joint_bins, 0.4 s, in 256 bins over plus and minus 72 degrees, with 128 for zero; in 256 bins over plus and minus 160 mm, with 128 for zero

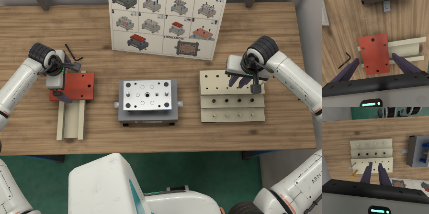R joints 105 61 -106 97 -83 86 -128, 469 -348 165, 0 0 -100, 29 96 0, 23. L joints 83 35 -94 68 -92 80 -62, 572 255 65, 0 0 -100, -100 10 0, 128. Torso joints 383. Base. Camera 178 -46 1104, 25 -3 -97, -12 -99 1

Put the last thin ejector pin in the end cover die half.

128 137 123 108 128 127 105 46 128 128 128 128 128 128 128 255 128 128 128 128
